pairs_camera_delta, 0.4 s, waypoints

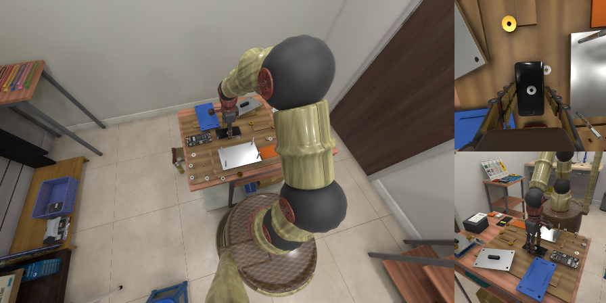R 6 -113 884, 0 48 88, 21 86 -47, 65. Camera 761, 0 -47 -88

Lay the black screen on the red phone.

position x=-1 y=-3 z=-5 rotation rx=+0.5 ry=-0.1 rz=-0.2 grip=-6
